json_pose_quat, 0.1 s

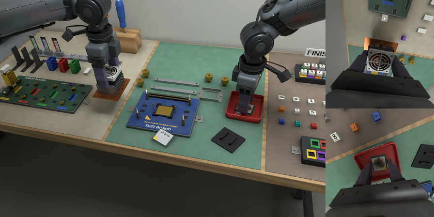R 346 -228 28, 0 0 -100, -98 18 0, 46. L 276 161 117, 0 0 -100, 100 0 0, 68. Base. Camera -335 -205 608, 70 24 -67, 28 -96 -6
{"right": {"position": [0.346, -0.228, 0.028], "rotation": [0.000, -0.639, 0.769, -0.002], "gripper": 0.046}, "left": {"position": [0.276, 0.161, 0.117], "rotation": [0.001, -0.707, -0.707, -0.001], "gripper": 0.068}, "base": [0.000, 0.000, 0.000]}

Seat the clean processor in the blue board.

{"right": {"position": [0.333, -0.212, 0.046], "rotation": [0.007, -0.630, 0.776, -0.005], "gripper": 0.043}, "left": {"position": [0.276, 0.161, 0.118], "rotation": [0.001, -0.708, -0.706, -0.001], "gripper": 0.060}}
